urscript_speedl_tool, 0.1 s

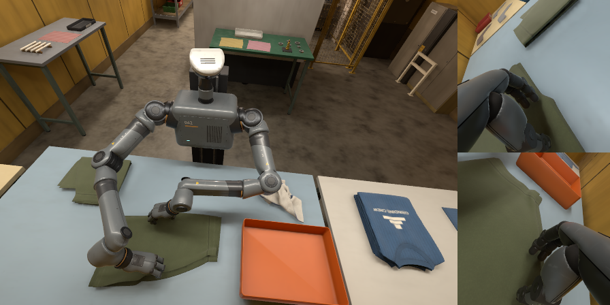R -234 922 218, 0 100 -1, 100 0 -6, 54, tips 17 11 124, 27 82 125, 6 82 125, -16 82 121. L -221 922 420, 0 100 -1, 100 0 -6, 55, tips 17 -11 124, 27 -82 124, 6 -83 124, -16 -83 121. Base. Camera 959, 6 74 67, 100 -8 0

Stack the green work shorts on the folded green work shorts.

speedl(in_tool([-0.001, 0.000, 0.020, 0.00, 0.00, 0.00]), a=5) # right
rq_move(110) # right
set_thumb([0.000, 0.000, 0.000]) # right
set_index([0.000, 0.000, 0.000]) # right
set_middle([0.000, 0.000, 0.000]) # right
set_ring([0.000, 0.000, 0.000]) # right
speedl(in_tool([-0.003, 0.000, 0.023, 0.00, 0.00, 0.00]), a=5) # left
rq_move(108) # left
set_thumb([0.000, 0.000, 0.000]) # left
set_index([0.000, 0.000, 0.000]) # left
set_middle([0.000, 0.000, 0.000]) # left
set_ring([0.000, 0.000, 0.000]) # left
set_base([0.000, 0.000, 0.00])
